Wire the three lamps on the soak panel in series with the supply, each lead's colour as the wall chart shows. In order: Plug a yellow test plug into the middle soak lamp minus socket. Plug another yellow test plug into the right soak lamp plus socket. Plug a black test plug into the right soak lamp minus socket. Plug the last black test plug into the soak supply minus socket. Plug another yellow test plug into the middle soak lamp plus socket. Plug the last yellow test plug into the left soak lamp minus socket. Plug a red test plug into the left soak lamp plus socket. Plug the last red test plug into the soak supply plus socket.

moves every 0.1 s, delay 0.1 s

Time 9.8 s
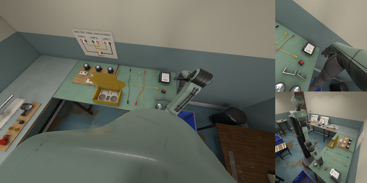C560 R576640346500600500531500595115t519487648i527625649m505626650r484626645e535651278

hold
B500500499
B500500495
B500500490
B500500486
B500500481
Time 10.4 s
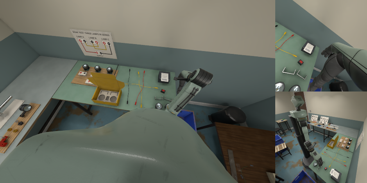C560 R576640346500600500531500595115t519487648i527625649m505626650r484626645e535651278

B500500476
B500500472
R501500499 B500500468
B500500464
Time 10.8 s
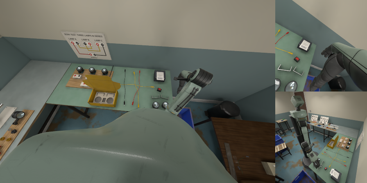C560 R576640346500600500531500595115t519487648i527625649m505626650r484626645e536651277

B500500460
B500500456
B500500453
B500500450
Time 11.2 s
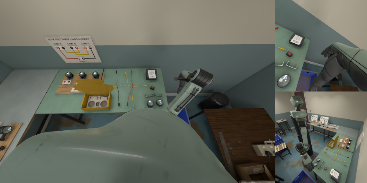C560 R576640346500600500531500595115t519487648i527625649m505626650r484626645e536651277

B500500446
B500500443
B500500441
B500500438
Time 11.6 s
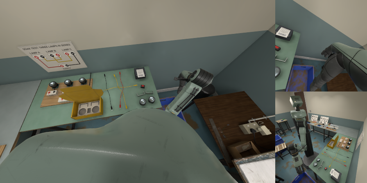C560 R576640346500600500531500595115t519487648i527625649m505626650r484626645e536651277

B500500437
B500500435
B500500433
R501500500 B500500431
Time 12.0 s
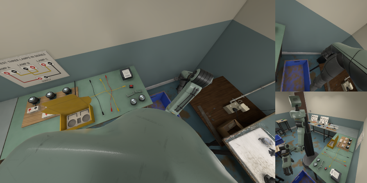C560 R576640346500600500531500595115t519487648i527625649m505626650r484626645e537651277

B500500431
B500500431
B500500431
B500500431
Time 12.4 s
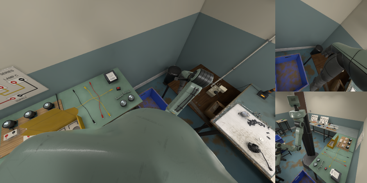C560 R576640346500600500531500595115t519487648i527625649m505626650r484626645e537651277

B500500431
B500500431
B500500433
B500500434
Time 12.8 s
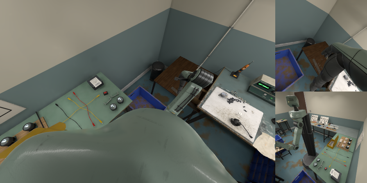C560 R576640346500600500531500595115t519487648i527625649m505626650r484626645e537651277

B500500436
B500500437
B500500440
B500500443
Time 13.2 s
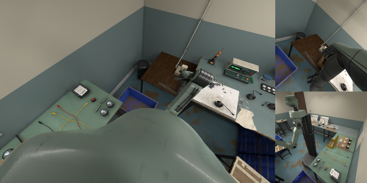C560 R576640346500600500531500595115t519487648i527625649m505626650r484626645e536651277

B500500445
R499499500 B500500448
B500500452
B500500455
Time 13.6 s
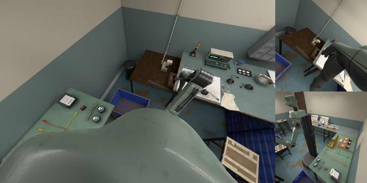C560 R576640346500600500531500595115t519487648i527625649m505626650r484626645e536651277

B500500459
B500500463
B500500467
R499500500 B500500471
